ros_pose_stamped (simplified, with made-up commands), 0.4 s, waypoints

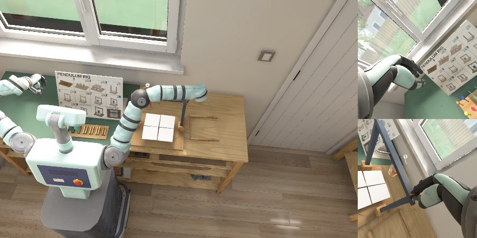R 446 -548 343, 0 1 -100, 88 47 1, 2, tips 9 35 102, 20 45 103, 7 54 106. L 378 198 421, 17 0 -98, -98 0 -17, 15, tips 12 -25 104, 20 -53 105, 5 -53 105. Base. Camera -419 -491 1486, 54 -2 -84, 7 -99 7
right_pose: {position: {x: 0.4461, y: -0.5476, z: 0.3431}, orientation: {x: 0.513, y: 0.859, z: 0.004, w: 0.000}}
right_gripper: {position: 0.0022}
right_thumb: {thumb_x: 0.0094, thumb_y: 0.0345, thumb_z: 0.1017}
right_index: {index_x: 0.0198, index_y: 0.0445, index_z: 0.1027}
right_middle: {middle_x: 0.0068, middle_y: 0.0541, middle_z: 0.1056}
left_pose: {position: {x: 0.3783, y: 0.1977, z: 0.4206}, orientation: {x: -0.704, y: 0.704, z: -0.061, w: 0.062}}
left_gripper: {position: 0.0151}
left_thumb: {thumb_x: 0.0122, thumb_y: -0.0255, thumb_z: 0.1044}
left_index: {index_x: 0.0201, index_y: -0.0532, index_z: 0.1051}
left_middle: {middle_x: 0.0051, middle_y: -0.0531, middle_z: 0.1050}
base: {forward: 0.0000, left: 0.0000, turn_left: 0.000}

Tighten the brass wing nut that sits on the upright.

right_pose: {position: {x: 0.4462, y: -0.5470, z: 0.3435}, orientation: {x: 0.779, y: 0.627, z: 0.000, w: 0.003}}
right_gripper: {position: 0.0000}
right_thumb: {thumb_x: 0.0139, thumb_y: 0.0398, thumb_z: 0.0999}
right_index: {index_x: 0.0187, index_y: 0.0467, index_z: 0.1037}
right_middle: {middle_x: 0.0055, middle_y: 0.0457, middle_z: 0.1027}
left_pose: {position: {x: 0.3797, y: 0.1992, z: 0.4200}, orientation: {x: -0.704, y: 0.705, z: -0.062, w: 0.061}}
left_gripper: {position: 0.0154}
left_middle: {middle_x: 0.0051, middle_y: -0.0537, middle_z: 0.1051}
base: {forward: 0.0000, left: 0.0001, turn_left: 0.000}
